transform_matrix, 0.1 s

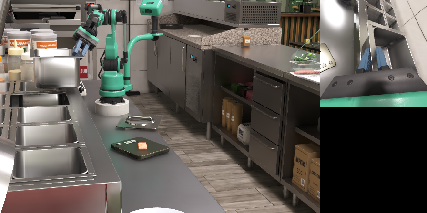R 193 -443 315, 27 -80 -53, -57 -58 59, 13. Camera 1212 -1670 543, -49 84 -24, 86 51 2
matrix: 0.779 -0.566 0.270 0.193 -0.142 -0.578 -0.803 -0.443 0.611 0.588 -0.531 0.315; gripper: 0.013

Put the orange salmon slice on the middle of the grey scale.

matrix: 0.776 -0.569 0.272 0.202 -0.133 -0.569 -0.811 -0.472 0.617 0.593 -0.517 0.318; gripper: 0.000
